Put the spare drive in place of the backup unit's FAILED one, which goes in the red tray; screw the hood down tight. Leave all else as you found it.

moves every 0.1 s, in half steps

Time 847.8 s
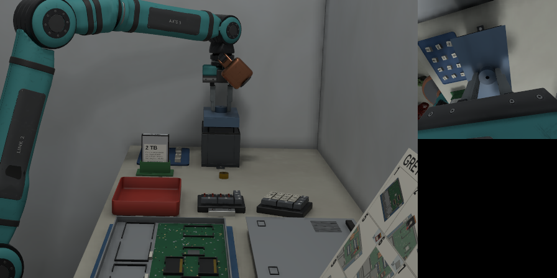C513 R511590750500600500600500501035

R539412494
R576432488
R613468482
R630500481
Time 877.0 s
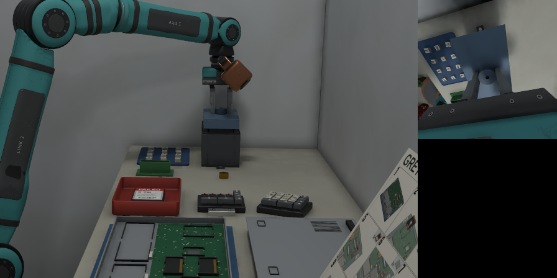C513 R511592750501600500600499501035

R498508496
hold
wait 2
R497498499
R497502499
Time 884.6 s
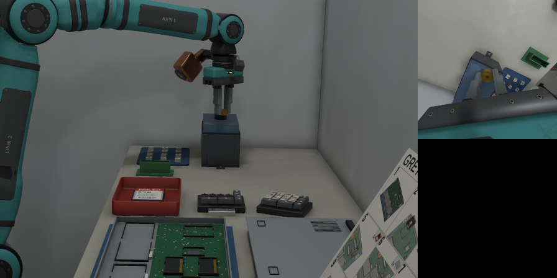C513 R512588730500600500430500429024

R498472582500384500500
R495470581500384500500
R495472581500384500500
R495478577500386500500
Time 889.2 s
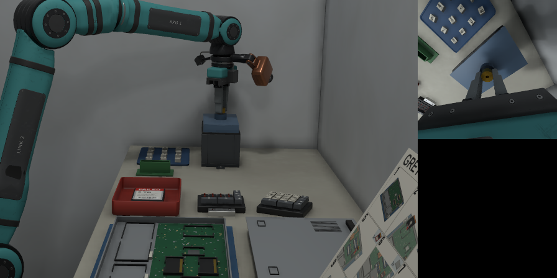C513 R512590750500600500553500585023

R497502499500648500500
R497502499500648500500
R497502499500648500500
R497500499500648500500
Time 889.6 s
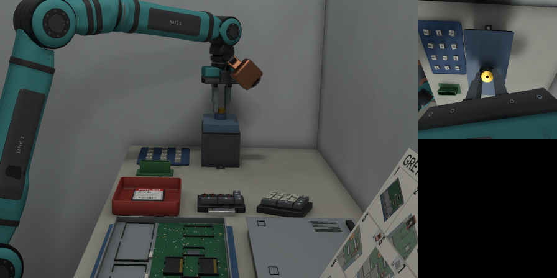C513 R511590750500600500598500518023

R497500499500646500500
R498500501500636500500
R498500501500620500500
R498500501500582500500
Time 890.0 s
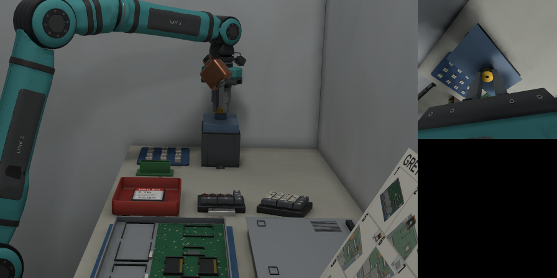C513 R511591750500600500584500446023

R500500500500546500500
hold
hold
hold
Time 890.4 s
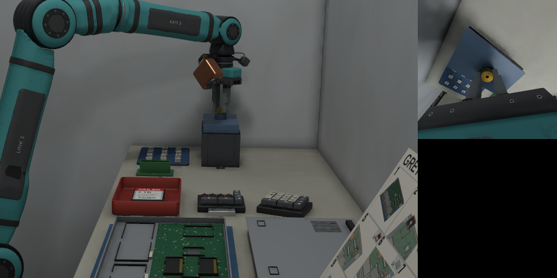C513 R511591750500600500577500436023

hold
R500498500500484500513
R500496500500462500500
R500496500500424500500
R497496497500390500500
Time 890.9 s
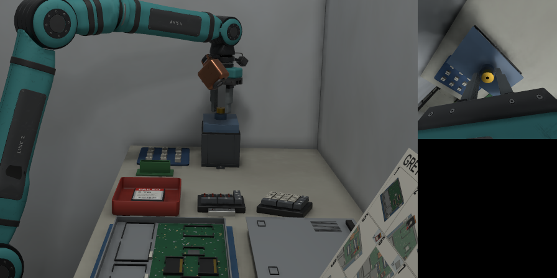C513 R512591751500600500587500451036

R497496497502368499500
R497496497502358499500
R498496496502354499500
R498496496499354498500
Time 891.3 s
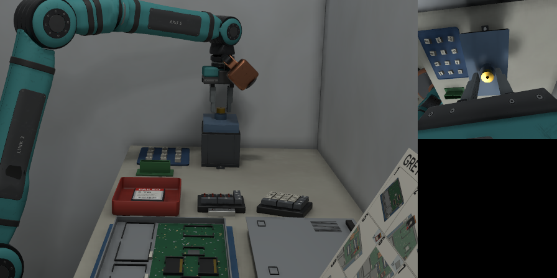C513 R511590751500600500597500526036

R499498498499354498500
R499498498499354498500
R499498498500354500500
R498496496502354499500
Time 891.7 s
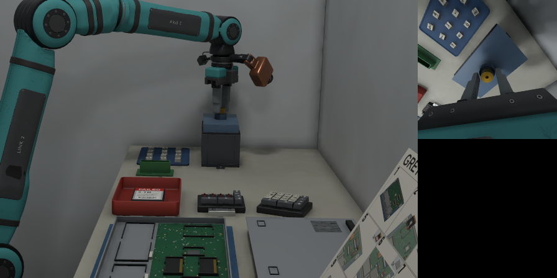C513 R511591751500600499546500589036

R497496497502354499500
R497496497502354499500
R499496498500354500500
R499498498500354500500
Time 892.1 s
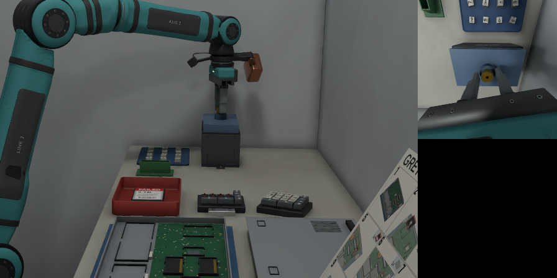C513 R511590750500600500475500597036

R499498498500354500500
R499498498500354500500
R499496498500354500500
R499496498500354500500
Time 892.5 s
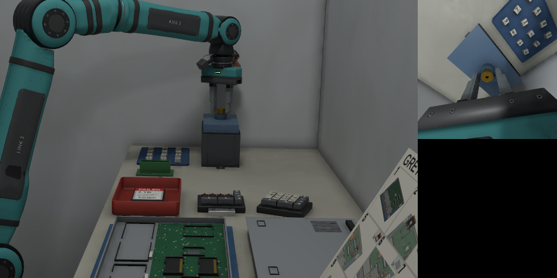C513 R511590751501600500407501537036

R499496498500354500500
R498498496501354502500
R498498496498354501500
R499498498498354501500
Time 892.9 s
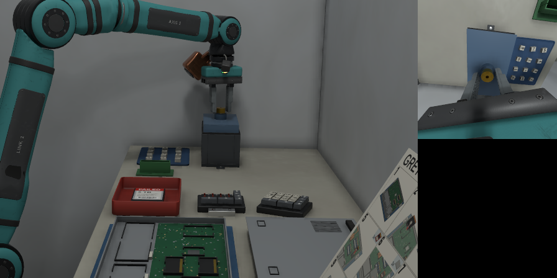C513 R511590750501600500410501456036

R497496499500352500500
R497496499500352500500
R498496496500354500500
R499498498498356501500
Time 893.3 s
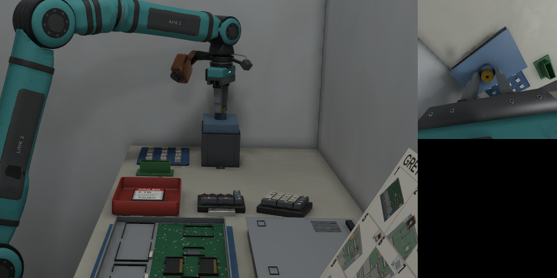C513 R511590751501600501463501407036

R499498498498366501500
R499498498498380501500
R499496498500418500500
hold
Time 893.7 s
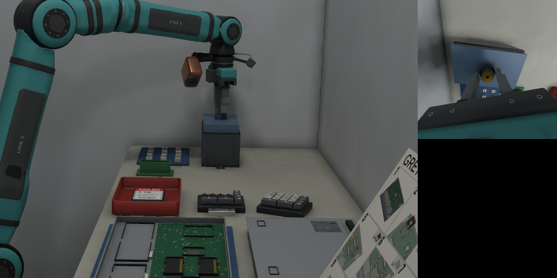C513 R511590751500600500541500409036

hold
R497498497499496498464
hold
R497498497500500500500
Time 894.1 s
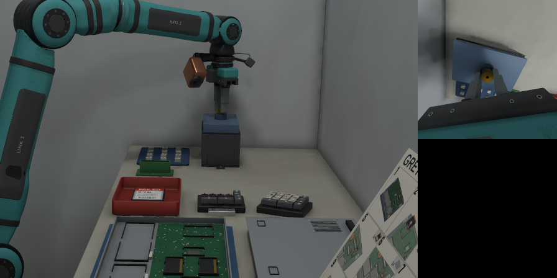C513 R512590750500600500547500412025

hold
R497498499500504500500
R497498499500518500500
R497500499500538500500
R497500499500574500500
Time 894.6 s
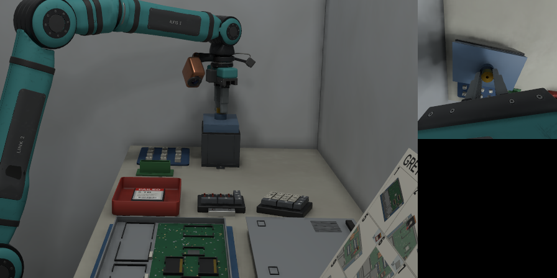C513 R512590750500600500539500408025

R497500499500608500500
R497500499500634500500
R497500499500644500500
R497500499500648500500
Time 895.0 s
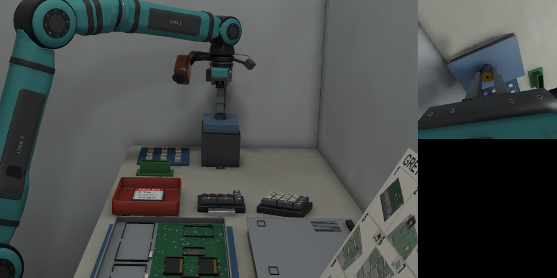C513 R512590750500600500474500403025

R497500499502648499500
R497500499502648499500
R497498499502648499500
R497498499502648499500
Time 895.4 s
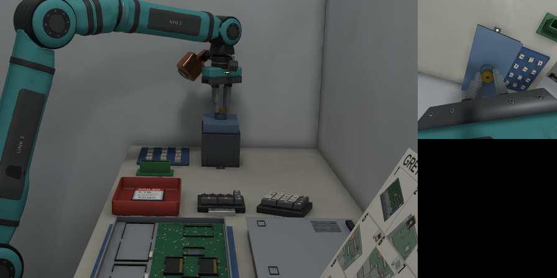C513 R511591750500600500417500445025

R497498499502648499500
R497498499502648499500
R497498499502648499500
R497498499502648499500
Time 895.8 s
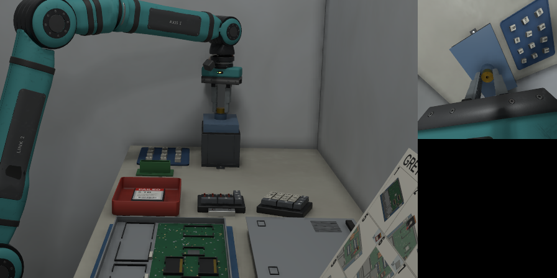C513 R511591750500600500403500525025

R498498501502648499500
R500498500500648500500
R500498500500648500500
R499498498499648498500
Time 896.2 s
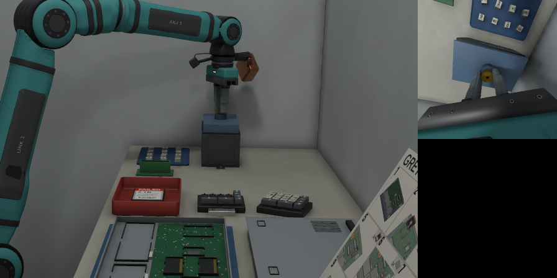C513 R511591750500600500463500593025

R499498498499648498500
R499498498499648498500
R499498498500648500500
R499498498500646500500
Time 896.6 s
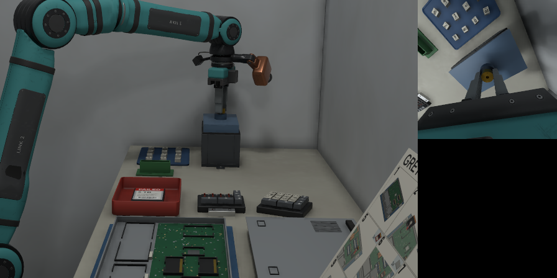C513 R511591750500600500535500594025

R499498498500646500500
R499498498499646498500
R499498498500646500500
R499498498500646500500
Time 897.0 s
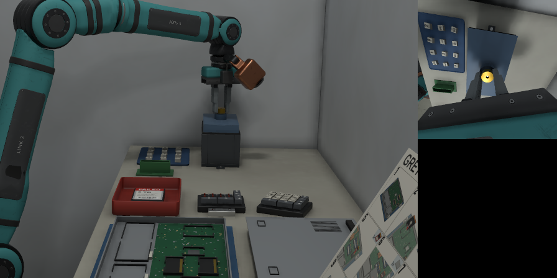C513 R511591751500600500596500528025

R499498498500644500500
R499498498500636500500
R499498498500620500500
R499498498500582500500
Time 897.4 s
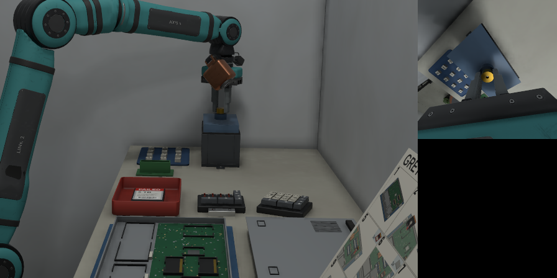C513 R511591751500600500588500452025

R499498498500544500500
hold
hold
hold
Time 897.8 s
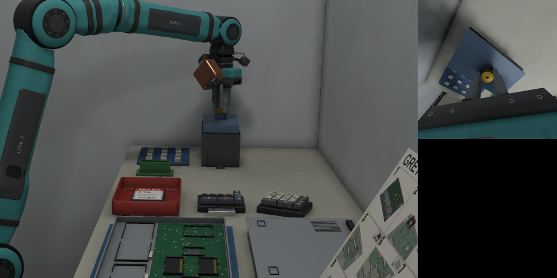C513 R512591751500600500577500436025

hold
R497498499500484500511
R497498499500462500500
R497498497500424500500
R498496496500390500500
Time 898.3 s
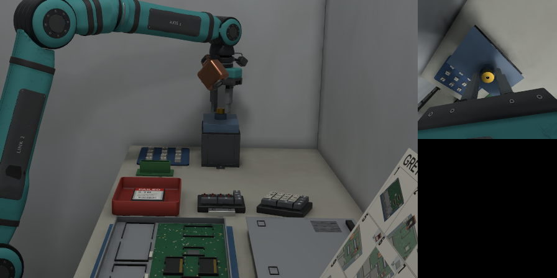C513 R511591751500600500587500451036

R498496496500368500500
R499496498500358500500
R499496498499354498500
R499496498499354498500
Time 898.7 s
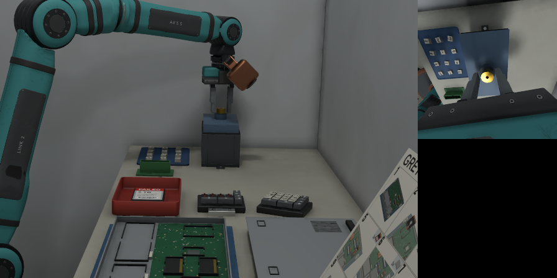C513 R511591751500600500599500516036

R498496496502354499500
R497496497500354500500
R498498496500354500500
R497498499502354499500
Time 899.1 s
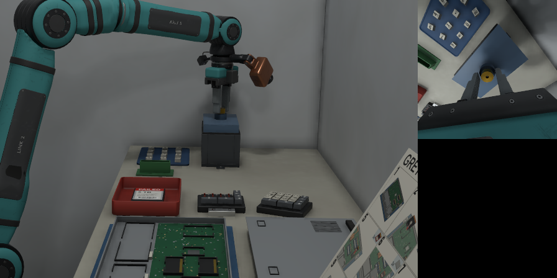C513 R511591750500600500546500589036

R499498498502354499500
R499496498502354499500
R498496496500354500500
R498496496500354500500
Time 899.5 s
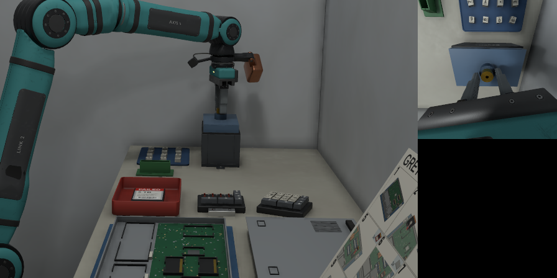C513 R511591751500600500465500594036

R499498498500354500500
R499498498500354500500
R499498498500354500500
R499496498500354500500
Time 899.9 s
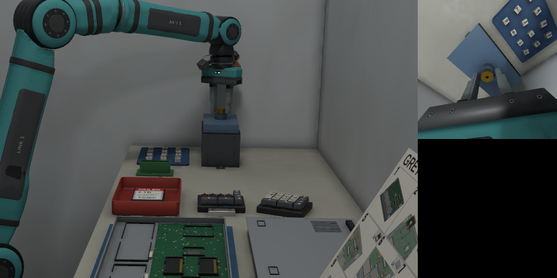C513 R511591751501600500411501546036

R499496498501354502500
R498496496501354502500
R498498496500354500500
R497498497500354500500
